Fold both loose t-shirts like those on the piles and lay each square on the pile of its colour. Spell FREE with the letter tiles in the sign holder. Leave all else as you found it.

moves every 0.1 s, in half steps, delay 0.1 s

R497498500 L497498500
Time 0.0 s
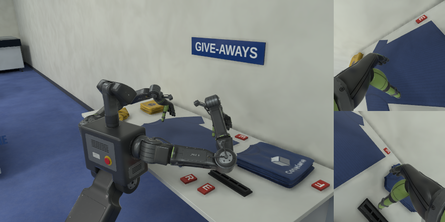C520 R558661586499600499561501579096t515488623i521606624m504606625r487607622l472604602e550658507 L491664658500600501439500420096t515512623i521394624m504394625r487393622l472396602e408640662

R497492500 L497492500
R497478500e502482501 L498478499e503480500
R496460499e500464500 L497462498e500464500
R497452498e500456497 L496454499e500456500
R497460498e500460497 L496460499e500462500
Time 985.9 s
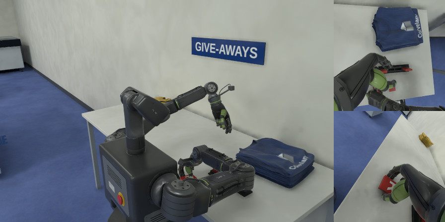C520 R512713556500600500450500587054t515513624i524582625m506582626r490540565l479539559e558653468 L564648569500566425449436443039t515480625i523426626m506426625r490459566l479460559e480627575

Rt501511499i499496500m500496499r500500499l500500499
Rt501519498i499492500m500492498r500500497l501500497
Rt502523496i499490499m500490498
Rt501519497r500500497l501501497
Rt501517497i499491499r500500497
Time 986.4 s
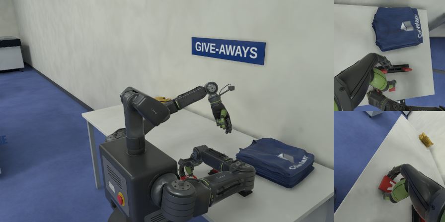C520 R512713556500600500450500587045t515518624i523579626m506578625r490540563l479539557e558652468 L564648569500566425449436443039t515480625i523426626m506426625r490459566l479460559e480627575

Rt501520496i499489499m500490498r500500497l500500498
Rt501521496r500500497l500500498
Rt501522495i499489498m499489497l500500498
Rr500501497l500501498
Rl500501498
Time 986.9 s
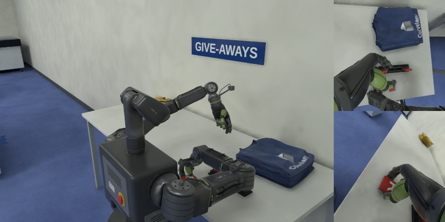C520 R512713556500600500450500587045t515518624i523578625m506577625r490540559l479540553e558652468 L564648569500566425449436443039t515480625i523426626m506426625r490459566l479460559e480627575

hold
Rm500490498r499501499l500501499
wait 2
R500488497r500502499e501512496
R500474497e501512496
R502454497e504500495
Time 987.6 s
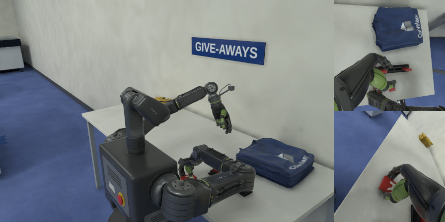C520 R512711556500600500450500587045t515518624i523578625m506578625r490543556l478542551e558653468 L564648569500566425449436443039t515480625i523426626m506426625r490459566l479460559e480627575

R505440494503498500500
R509438492505492494500
R512444487506486485500
R517448483507484480500
R523452482509482482500
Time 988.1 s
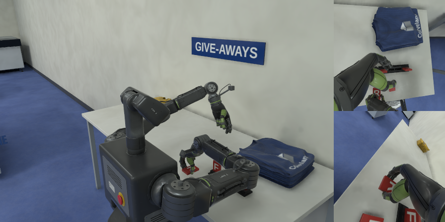C520 R515697554507600504444501583045t515518624i523578625m506578625r490543556l478542551e560648466 L564648569500566425449436443039t515480625i523426626m506426625r490459566l479460559e480627575

R526454482507482483500
R529456481509482482500
R530460480509482482500
R531464481509484482500
R531464485509484482500
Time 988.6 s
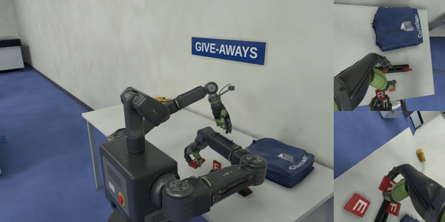C520 R524686550522596515431505573045t515518624i523578625m506578625r490543556l478542551e565641461 L564648569500566425449436443039t515480625i523426626m506426625r490459566l479460559e480627575

R532464486506484482500
R534466488506482482500e510474480
R537468490509482482500 Le501492498
R539470491509484482500
R540468492509484482500 L500492497
